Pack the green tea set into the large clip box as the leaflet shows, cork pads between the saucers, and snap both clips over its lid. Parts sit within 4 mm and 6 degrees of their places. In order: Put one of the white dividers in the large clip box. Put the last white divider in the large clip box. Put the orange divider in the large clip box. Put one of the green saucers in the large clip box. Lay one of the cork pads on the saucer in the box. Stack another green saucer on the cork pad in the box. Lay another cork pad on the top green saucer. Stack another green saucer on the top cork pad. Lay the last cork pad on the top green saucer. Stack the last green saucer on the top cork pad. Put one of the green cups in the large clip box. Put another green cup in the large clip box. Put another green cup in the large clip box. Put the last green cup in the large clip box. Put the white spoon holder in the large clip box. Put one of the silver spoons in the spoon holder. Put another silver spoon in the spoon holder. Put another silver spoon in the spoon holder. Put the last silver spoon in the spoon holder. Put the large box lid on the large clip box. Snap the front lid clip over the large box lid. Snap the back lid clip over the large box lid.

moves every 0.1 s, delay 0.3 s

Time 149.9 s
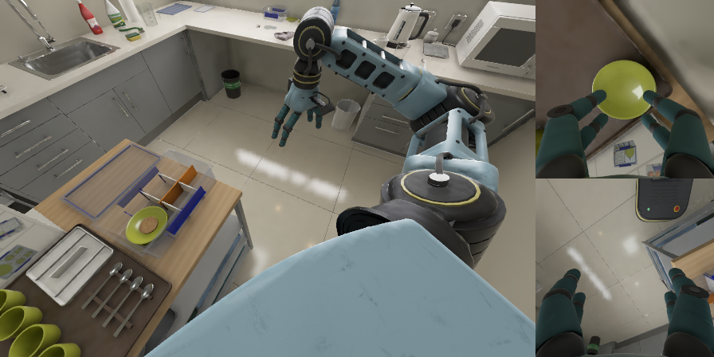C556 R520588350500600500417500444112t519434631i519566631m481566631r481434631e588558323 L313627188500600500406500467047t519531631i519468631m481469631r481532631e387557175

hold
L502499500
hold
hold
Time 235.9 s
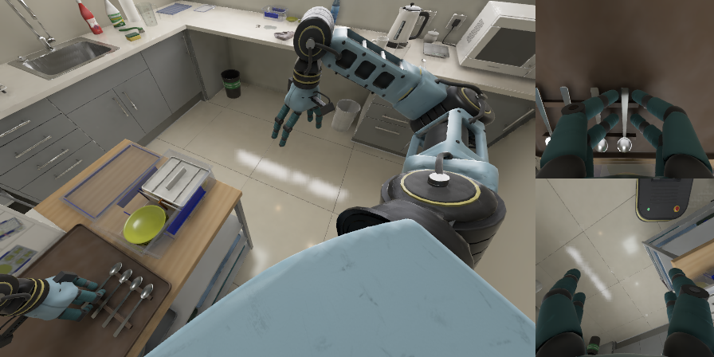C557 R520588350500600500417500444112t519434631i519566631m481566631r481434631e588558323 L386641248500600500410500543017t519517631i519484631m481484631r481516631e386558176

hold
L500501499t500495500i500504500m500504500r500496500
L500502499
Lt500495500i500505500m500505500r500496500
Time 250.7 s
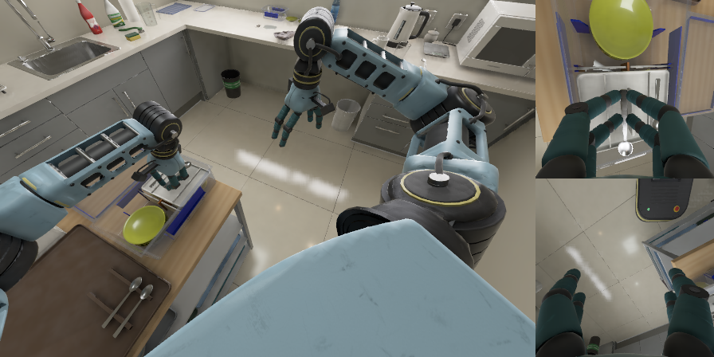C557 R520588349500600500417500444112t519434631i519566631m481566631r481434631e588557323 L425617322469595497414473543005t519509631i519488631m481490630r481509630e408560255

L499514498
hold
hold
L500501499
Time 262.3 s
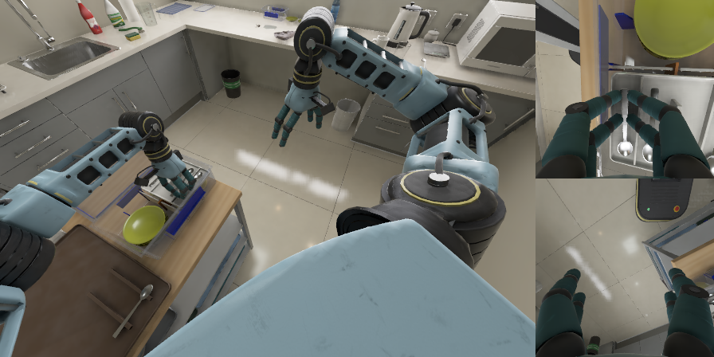C557 R520588349500600500417500444112t519434631i519566631m481566631r481434631e588557323 L433624318513597477409520536007t519511631i519488631m481490631r481510631e410564256

Li500499500
Lm500496501r500504501
Lm500495501r500505502
L500495498r500506502
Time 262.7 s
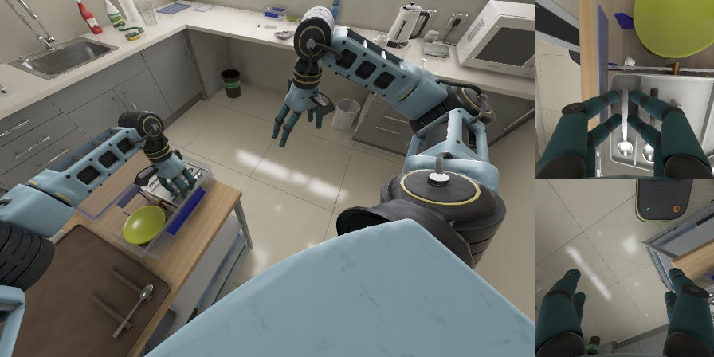C557 R520588349500600500417500444112t519434631i519566631m481566631r481434631e588557323 L433624318513596477409521536013t519514631i519485631m481489630r481511630e410564256

L500488498m500494501
L500477498m500494501r500506501
L500466499t500501500
L500461498m500499500r500500499
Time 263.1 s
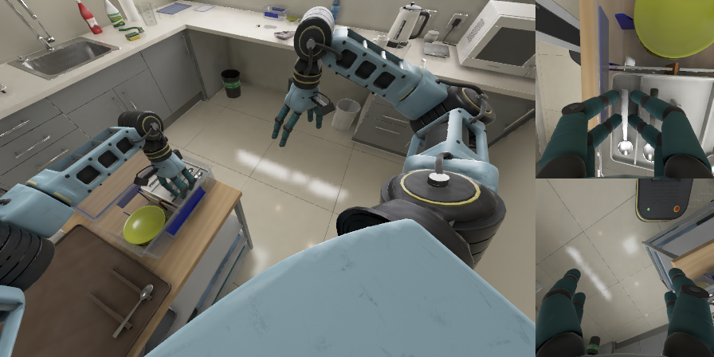C557 R520588349500600500417500444112t519434631i519566631m481566631r481434631e588557323 L433623318513596477409521536013t519515631i519485631m481487630r481514631e410563256

L500465498i500499500r500499500
L500475498m500501500
L500486499
hold
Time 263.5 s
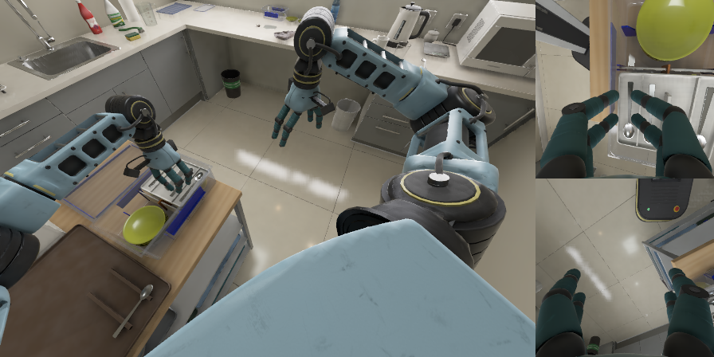C557 R520588349500600500417500444112t519434631i519566631m481566631r481434631e588557323 L433612318512597477409520536014t519515631i519485631m481483631r481517631e408558256

hold
hold
L499500498
B503494507
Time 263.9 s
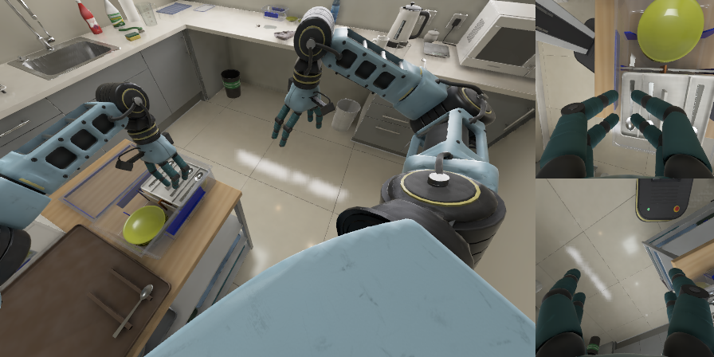C557 R520588349500600500417500444112t519434631i519566631m481566631r481434631e588557323 L434608318513597477409520536015t519515631i519484631m481484631r481516631e408556256

B507484519
B513473533
B518464545
B523456556
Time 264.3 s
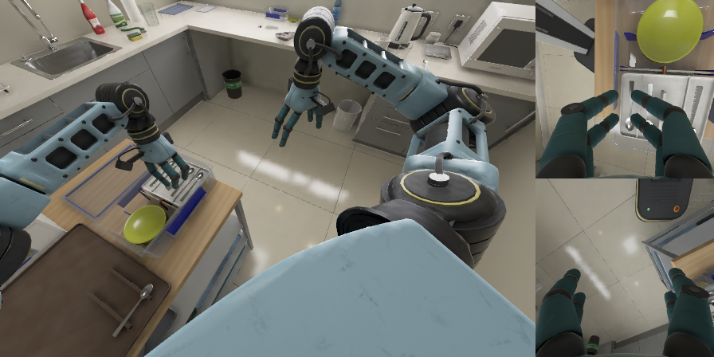C556 R521588350500600500417500444112t519434631i519566631m481566631r481434631e589558324 L434608319513597477409520536015t519515631i519484631m481484631r481516631e409556258

B526449563
B528446568
B529445570
B528446569
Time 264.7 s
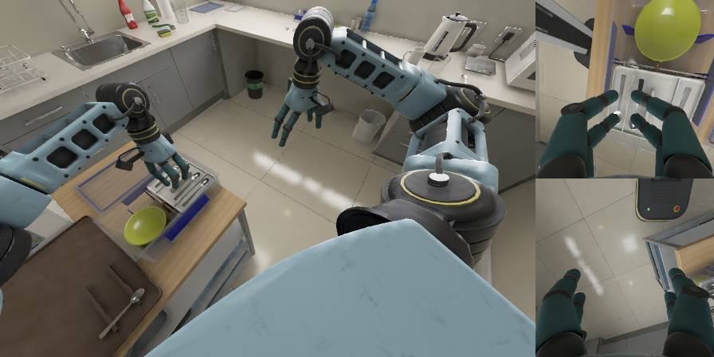C557 R520588350500600500417500444112t519434631i519566631m481566631r481434631e588558323 L433608319513597477409520536015t519515631i519484631m481484631r481516631e409556257

B526448565
B524454558
B520461548
L499499497 B515470537
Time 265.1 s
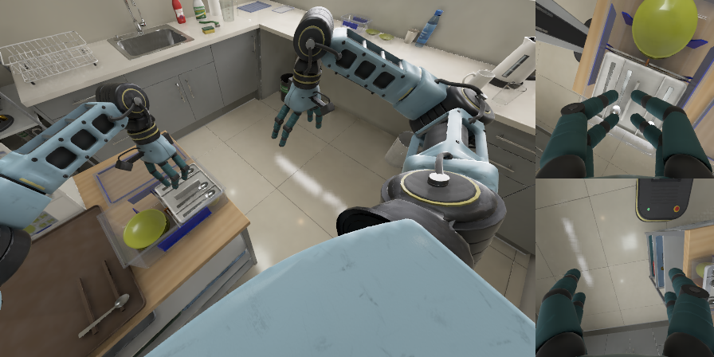C557 R520588349500600499417500444112t519434631i519566631m481566631r481434631e587557322 L433608318513596477409520536015t519516631i519484631m481484631r481516631e408556256

B509481525
B504492511
hold
hold
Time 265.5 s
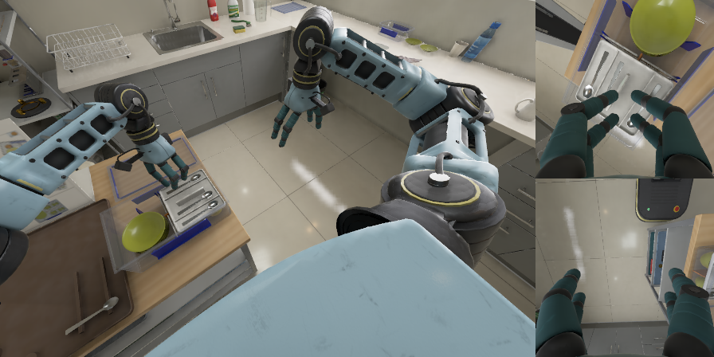C557 R520588348500600499417500444112t519434631i519566631m481566631r481434631e587557321 L433608317513596477409520536015t519516631i519484631m481484631r481516631e407556254

hold
hold
hold
hold
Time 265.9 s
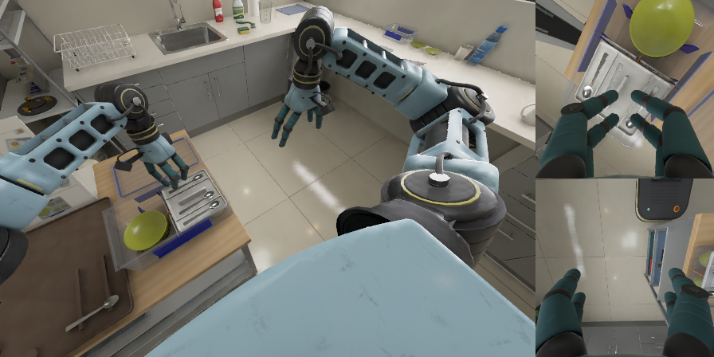C557 R520588349500600500417500444112t519434631i519566631m481566631r481434631e588557323 L433608318513597477409520536015t519516631i519484631m481484631r481516631e409556257

hold
L495500489501502500500t500501500i500499500m500499500
L489500480502503500500
L480501466503506500500
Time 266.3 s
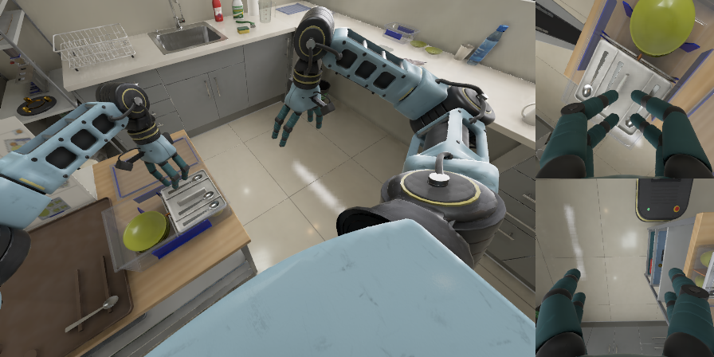C557 R520588349500600500417500444112t519434631i519566631m481566631r481434631e588557323 L433608318513597477409520536015t519516631i519484631m481484631r481516631e408556256

L472501452505509500500
L464502439506511500500
L460502431506513500500
L458502427506514500500
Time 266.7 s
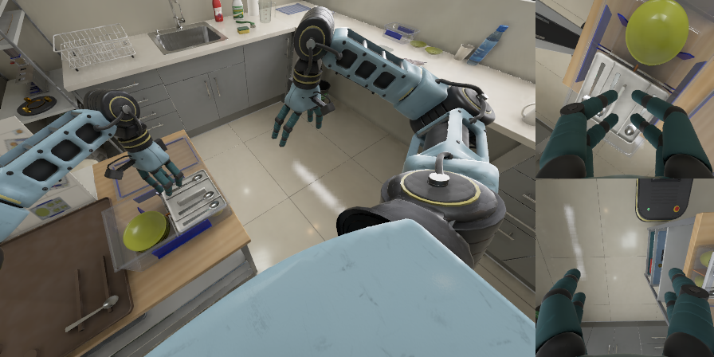C557 R520588349500600500417500444112t519434631i519566631m481566631r481434631e588557322 L428609309511597480411518542017t519516631i519483631m481483631r481516631e398557247

L457502426505514500500
L457502426505514501500
L457503426505514501500
L457505426505514502500
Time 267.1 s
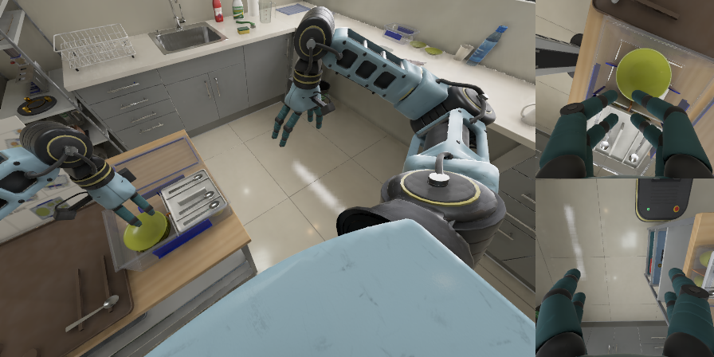C557 R521588349500600500417500444112t519434631i519566631m481566631r481434631e588557323 L415610286508599487419514557017t519516631i519483631m481483631r481516631e384558221

L458509426505514502500
L459517428505514502500
L461526432504513502500
L466535439504512502500
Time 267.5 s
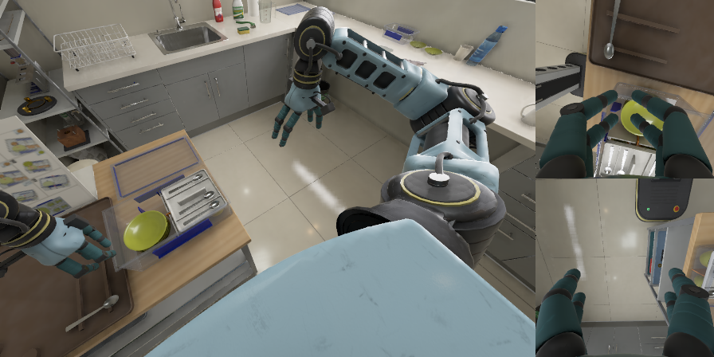C557 R521588349500600500417500444112t519434631i519566631m481566631r481434631e588557323 L400612262504600494429507570017t519516631i519483631m481483631r481516631e382556191

L471539448503510502500
L478534461502508502500
R501500500 L484526473502505502500
L492515484
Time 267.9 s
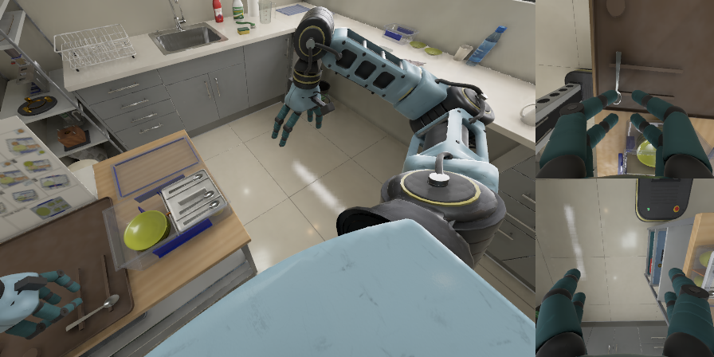C556 R520588350500600500417500444112t519434631i519566631m481566631r481434631e588558324 L388622242502600499439502579017t519516631i519483631m481483631r481516631e390552167

L497507492
hold
hold
hold
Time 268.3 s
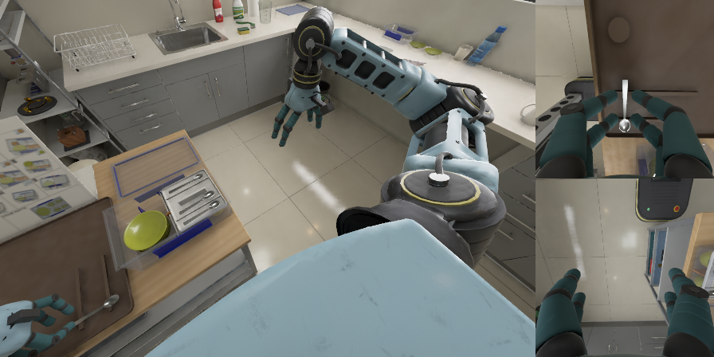C557 R520588350500600500417500444112t519434631i519566631m481566631r481434631e588558323 L384629234501600501443500582017t519516631i519483631m481483631r481516631e394550162

hold
hold
L502499500
hold
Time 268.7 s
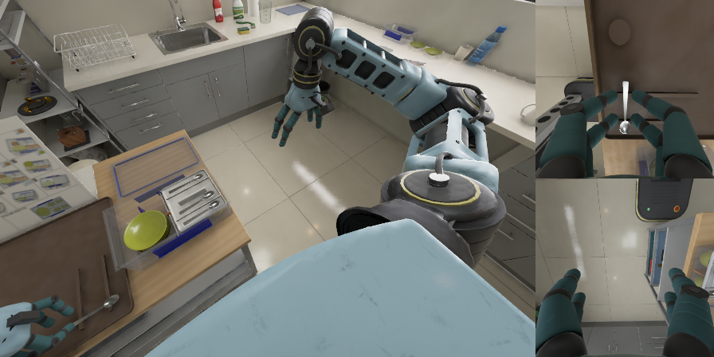C557 R520588350500600500417500444112t519434631i519566631m481566631r481434631e588558323 L384629234500600500443500582017t519516631i519483631m481483631r481516631e394550162

hold
L501500500
hold
hold
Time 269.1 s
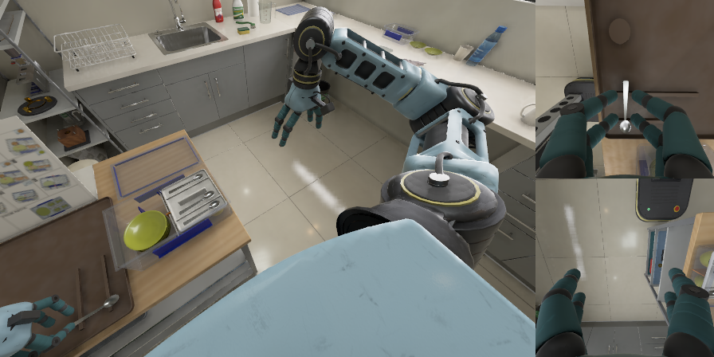C557 R520588350500600500417500444112t519434631i519566631m481566631r481434631e588558323 L384629235500600500443500582017t519516631i519483631m481483631r481516631e394550162

hold
L500506500
L500514500
L500523500
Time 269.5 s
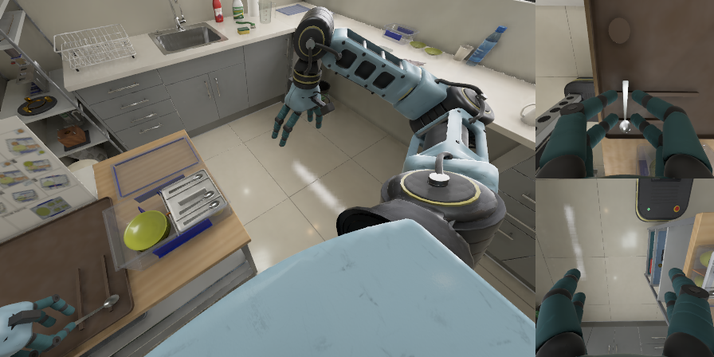C557 R520588350500600500417500444112t519434631i519566631m481566631r481434631e588558323 L385629235500600500443500582017t519516631i519483631m481483631r481516631e394550162

L500528499
L501526499
L501520499500500501500
L501511499
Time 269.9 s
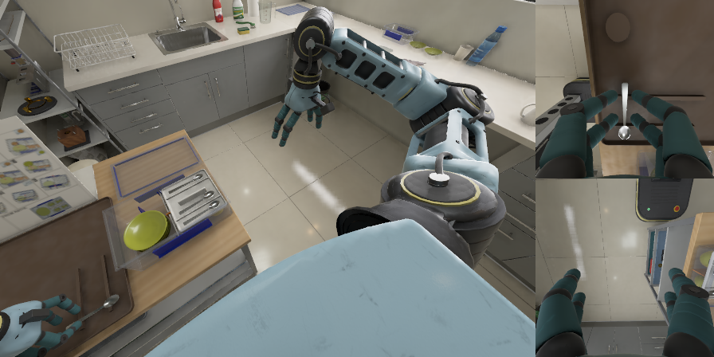C557 R520588350500600500417500444112t519434631i519566631m481566631r481434631e588558323 L384636235501600500443500582017t519516631i519483631m481483631r481516631e392552164

L501505499
hold
Lr500501500
hold
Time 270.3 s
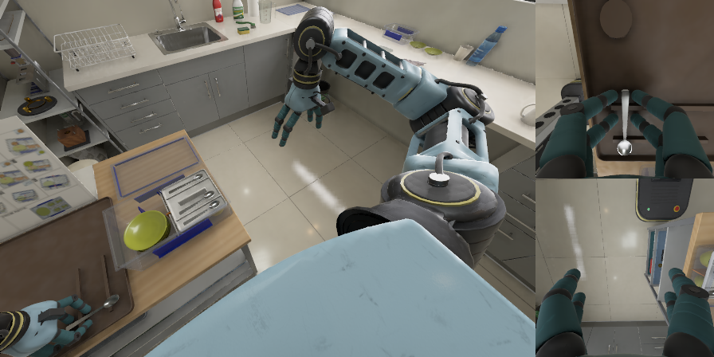C557 R520588350500600500417500444112t519434631i519566631m481566631r481434631e588558323 L384641235500600500443500582017t519516631i519483631m481483631r481516631e391553166

hold
L500501500t500496500i500504500m500504500r500496500
hold
L500502500t500496500r500496500
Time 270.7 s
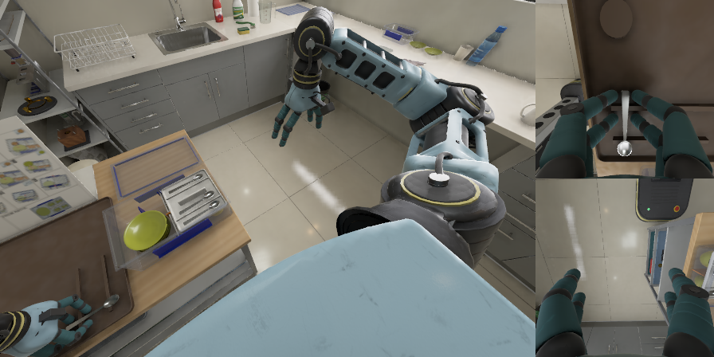C557 R520588350500600500417500444112t519434631i519566631m481566631r481434631e588558323 L384641235500600500443500582017t519517631i519483631m481483631r481516631e391553166

Lt500496500i500504500m500504500r500496500
Lt500496500i500504500m500504500r500496500
Lt500498500i500501500r500496500
Lt500501500i500499500r500496500
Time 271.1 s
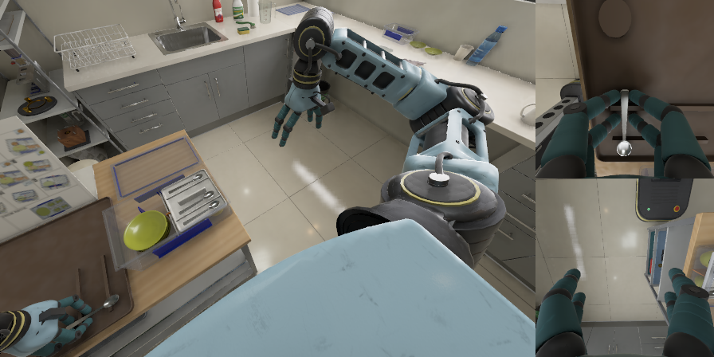C557 R520588350500600500417500444112t519434631i519566631m481566631r481434631e588558323 L384641235500600500443500582009t519512631i519487631m481487631r481512631e391553166

L500501499t500497499i500504499m500504499r500496499
L500497499t500494497i500510496m500509496r500492496
L500490499t500491496i500514494m500513494r500488494
L500476499
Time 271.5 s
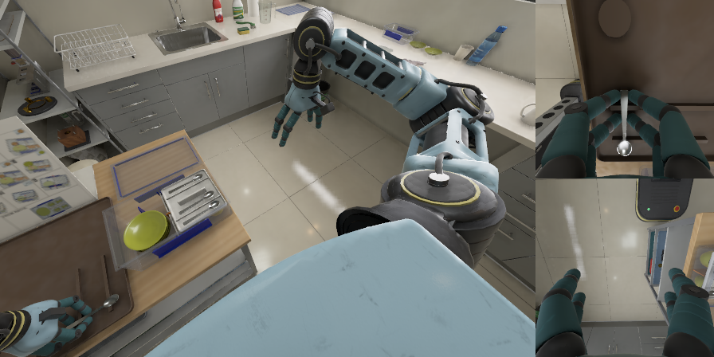C557 R520588350500600500417500444112t519434631i519566631m481566631r481434631e588558323 L384641235500600500443500582008t519512631i519487631m481489631r481510631e391553166

L501463499m500511495
L501451499
L502444501
L508444511498500499500
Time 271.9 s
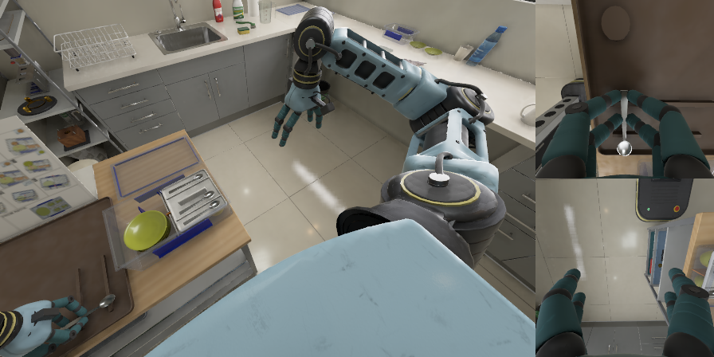C557 R521588350500600500417500444112t519434631i519566631m481566631r481434631e588558323 L384635235500600500443499582005t519510630i519488630m481490630r481509630e393551164

L516450525496500499500
L526466543494499499500
L535483558493499499500e467518571
L541496567492499499500e469518587
